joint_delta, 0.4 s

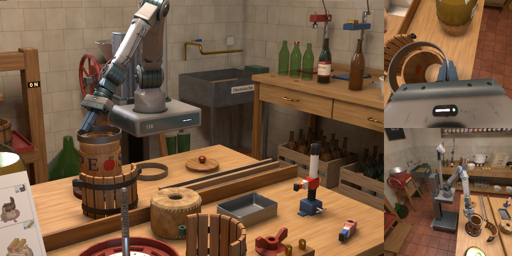R joints 16 30 -38 118 -37 0 65, 406 -459 218, 21 -63 -75, -95 -32 0, 4. Torso joints 542. Base. Camera 1958 -1068 681, -79 55 -27, 57 82 0

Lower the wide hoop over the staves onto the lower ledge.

R493518489504508479504496 B500500500
